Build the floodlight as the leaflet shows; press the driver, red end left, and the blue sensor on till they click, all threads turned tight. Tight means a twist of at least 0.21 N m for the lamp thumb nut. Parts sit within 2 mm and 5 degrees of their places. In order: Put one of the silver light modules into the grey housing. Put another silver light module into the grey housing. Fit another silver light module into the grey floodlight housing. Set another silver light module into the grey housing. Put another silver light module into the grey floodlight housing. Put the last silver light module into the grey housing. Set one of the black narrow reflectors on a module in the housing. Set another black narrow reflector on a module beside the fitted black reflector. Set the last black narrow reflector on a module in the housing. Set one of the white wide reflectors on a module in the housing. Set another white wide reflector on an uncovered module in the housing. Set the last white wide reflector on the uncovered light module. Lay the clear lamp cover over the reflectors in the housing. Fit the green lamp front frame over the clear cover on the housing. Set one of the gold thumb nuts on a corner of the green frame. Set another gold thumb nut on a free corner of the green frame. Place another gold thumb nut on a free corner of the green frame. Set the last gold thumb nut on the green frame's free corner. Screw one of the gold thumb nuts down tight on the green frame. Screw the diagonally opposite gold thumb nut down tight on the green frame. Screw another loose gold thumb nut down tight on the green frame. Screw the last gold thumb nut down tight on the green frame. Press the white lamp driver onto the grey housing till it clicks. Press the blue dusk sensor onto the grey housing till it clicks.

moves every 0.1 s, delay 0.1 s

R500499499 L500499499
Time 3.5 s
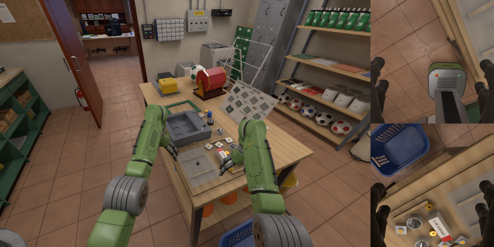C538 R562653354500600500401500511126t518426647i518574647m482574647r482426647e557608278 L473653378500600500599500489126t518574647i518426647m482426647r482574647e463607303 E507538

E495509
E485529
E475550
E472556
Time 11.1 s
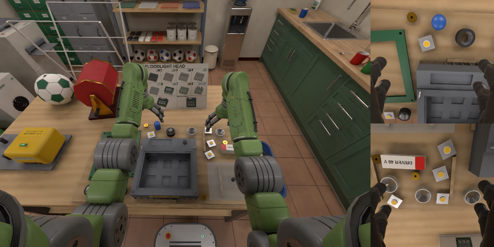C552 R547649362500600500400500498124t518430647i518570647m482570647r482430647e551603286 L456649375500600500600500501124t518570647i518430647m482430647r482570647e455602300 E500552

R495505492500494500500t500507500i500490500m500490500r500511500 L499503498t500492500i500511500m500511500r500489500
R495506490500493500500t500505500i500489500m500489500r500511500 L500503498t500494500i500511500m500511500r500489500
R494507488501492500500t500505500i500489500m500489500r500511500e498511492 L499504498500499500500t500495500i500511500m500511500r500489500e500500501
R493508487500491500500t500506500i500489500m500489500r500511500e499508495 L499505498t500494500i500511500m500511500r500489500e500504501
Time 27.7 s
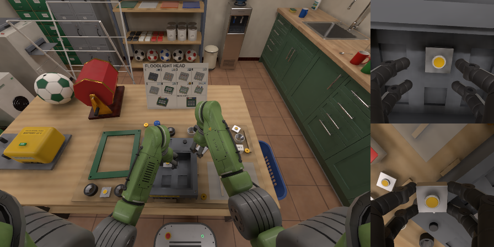C552 R522661338500600500437500422039t518473646i518527646m482527646r482473646e546612266 L477674326500600503600500503062t518539647i518461646m482462647r482538646e456628251 E500552

R479499486500481500500 L458478516497489500500m500499500
R478505487500481500500 L453480518499487500500
R478508487500482500500 L452482519500487500500
R478510487500482501500 L455485517500488501500
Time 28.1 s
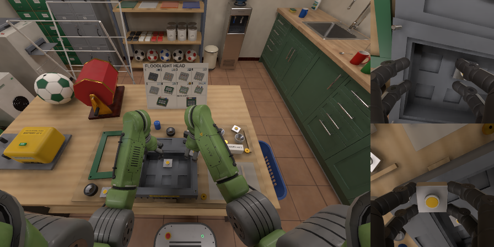C552 R513661333500600500461500408039t518473646i518527646m482527646r482473646e544612264 L460665333501600500598499520062t518539647i518461646m482461647r482539647e455622257 E500552

R479510487500481501500 L461489515500489501500
R480512487500481500500 L472493511500492501500
R481515488500483500500 L483496506500495501500
R485520490500487501500 L492498502
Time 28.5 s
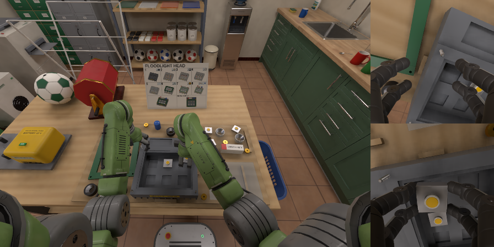C552 R504667328501600500487500401039t518473646i518527646m482527646r482473646e543614262 L445662339501600499594499533062t518539647i518461646m482461647r482539647e452619264 E500552

R490524492500491501500
R495522495500495501500
R498516498
R500508499
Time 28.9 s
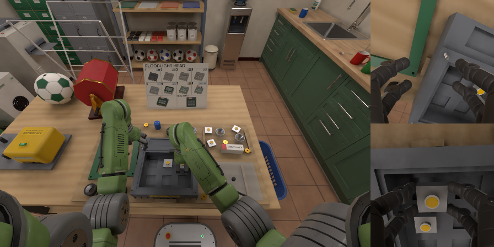C552 R500676325500600500499500400039t518473646i518527646m482527646r482473646e542618261 L444661339500600500594500534062t518539647i518461646m482461647r482539647e452618265 E500552

R501502499500500500500
hold
hold
R501502499
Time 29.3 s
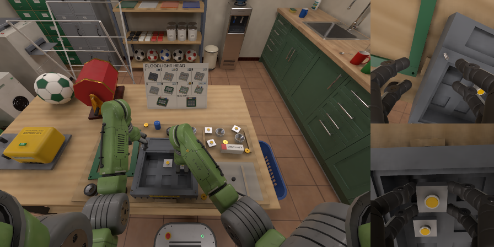C552 R500677325500600500499500400039t518473646i518527646m482527646r482473646e542619261 L444662339500600500594500534062t518539647i518461646m482461647r482539647e452618265 E500552

R501505499501499500500
R501507499e500509500 Le500499501
R501506499t500509497i500486496m500486496r500514496
R500504499t500503499i500495499m500495499r500505499
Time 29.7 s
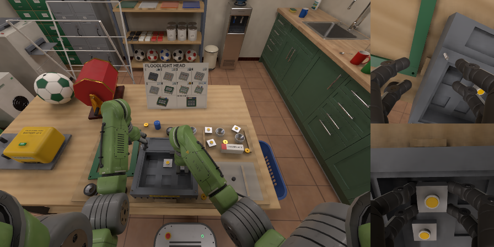C552 R500679325500600500500500400039t518473646i518527646m482527646r482473646e543620261 L444661339500600500594500534062t518539647i518461646m482461647r482539647e452618265 E500552

R500500499t500499500i500501500m500501500r500499500
Rt500499500i500501500m500501500r500499500
Rt500499500i500502500m500502500r500499500
Rt500498500i500502500m500502500r500498500
Rt500498500i500502500m500502500r500498500
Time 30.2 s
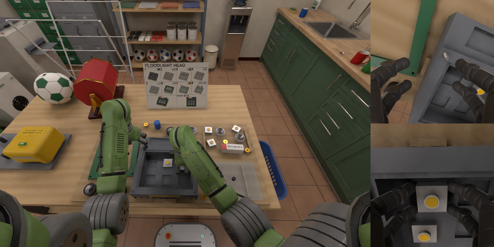C552 R500679325500600500500500400043t518470646i518529646m482529646r482470646e543621261 L444661339500600500594500534062t518539647i518461646m482461647r482539647e452617265 E500552

Rt500498500
Ri500502500m500501500
Rm500501500r500499500
Rm500501500
R501498499505500500500
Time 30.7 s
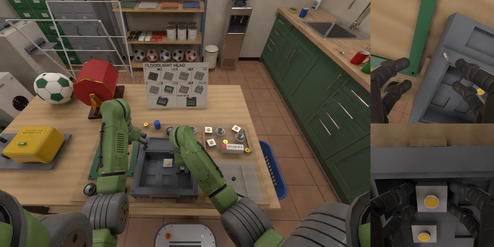C552 R500679325500600500500500400048t518468646i518532646m482531646r482468646e543621261 L444661339500600500594500534062t518539647i518461646m482461647r482539647e452617265 E500552

R501497498511500500500m500501500
R500496497516500500500
R500495497518500500500
R501495498517500500500
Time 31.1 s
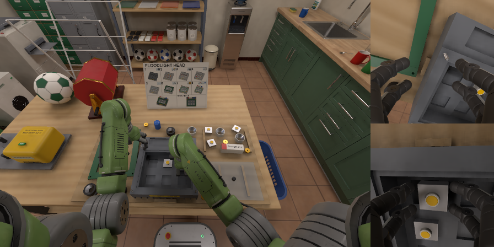C552 R500678325500599517500517401048t518468646i518532646m482532646r482468646e546623255 L444661339500600500594500534062t518539647i518461646m482461647r482539647e452617265 E500552

R501496499515500500500
R500498504510500500500
R500499508
R500499508
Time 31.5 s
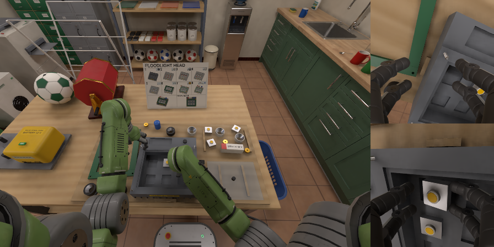C552 R500677327500594534500534406049t518468646i518532646m482532646r482468646e550626248 L444661340500600500594500534062t518539647i518461646m482461647r482539647e452617266 E500552

R500499506
R501500503
hold
hold
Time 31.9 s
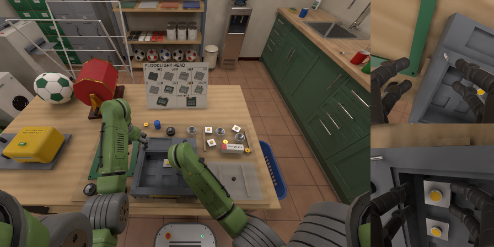C552 R500677329500594534499534406049t518468646i518533646m482532646r482468646e550626249 L444661339500600500594500534062t518539647i518461646m482461647r482539647e452617265 E500552

hold
hold
hold
R500493496e501491499
R500487494e501489498
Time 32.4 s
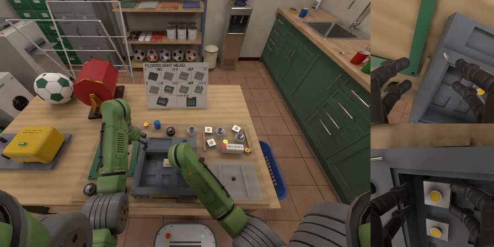C552 R500677329500594534500534406049t518468646i518533646m482533646r482468646e549626249 L444661339500600500594500534062t518539647i518461646m482461647r482539647e452618265 E500552

R500485495497500500500e498491502
R501485498494500500500e494495509
R502479504489501500500e487492518
R504477507485503500500t500502500i500498500m500498500r500502500e483489527
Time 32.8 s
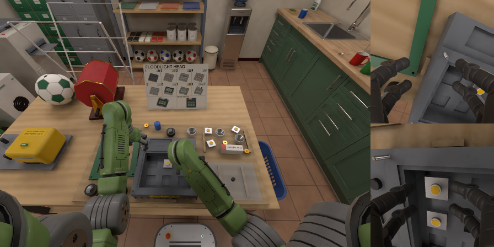C552 R500673328500596529500529404049t518468646i518533646m482533646r482468646e549624250 L444663340500600500594500534062t518539647i518461646m482461647r482539647e452619265 E500552

R507478513483505501500t500508500i500492500m500492500r500508500
R509482518484506501500t500512500i500489500m500488500r500512500e484486537
R514484525487509501500t500502500i500496500m500496500r500504500
R519487532491513501500t500512496i500482494m500482494r500518494
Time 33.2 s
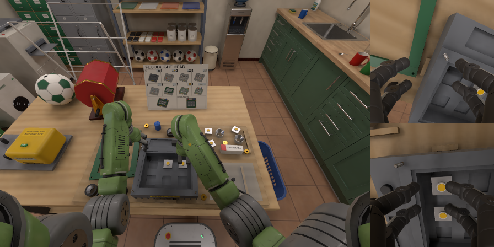C552 R503665334500600506492506401032t518477646i518525646m482524646r482476646e542619263 L444663339500600500594500534062t518539647i518461646m482461647r482539647e452619265 E500552

R525491540496516501500t500503500i500497500m500497500r500503500
R527497544499518500500t500506499i500492498m500492498r500509498
R528503547500519500500t500514495i500481493m500481493r500519492
R528508547501519499500t500501500i500499500m500499500r500501500
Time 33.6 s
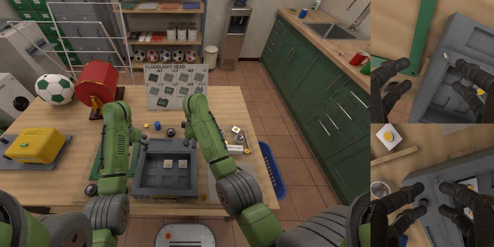C552 R513662351500600499469499405016t518483645i518515644m482515644r482486644e540615278 L444663339500600500594500534062t518539647i518461646m482461647r482539647e452619265 E500552

R527515545501518499500t500493503i500509504m500509504r500490504
R526520544502517500500
R526524543502517500500
R526524542502517500500
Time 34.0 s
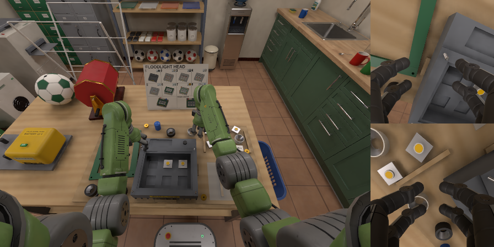C552 R524669370500600499446499416022t518480647i518519646m482518646r482482646e541614294 L444663339500600500594500534062t518539647i518461646m482461647r482539647e452619264 E500552

R524523541502517500500
R522522538502516500500
R517516529502512500500
R511510518503508500500
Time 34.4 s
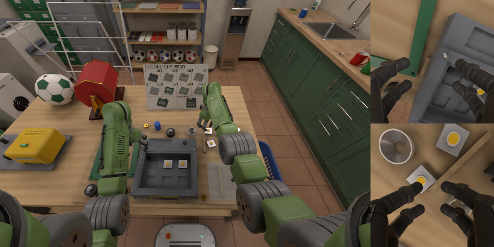C552 R533678385500600498429498429024t518480647i518520647m482520647r482480646e544610310 L444663339500600500594500534062t518539647i518461646m482461647r482539647e452619264 E500552

R504505508
hold
hold
hold
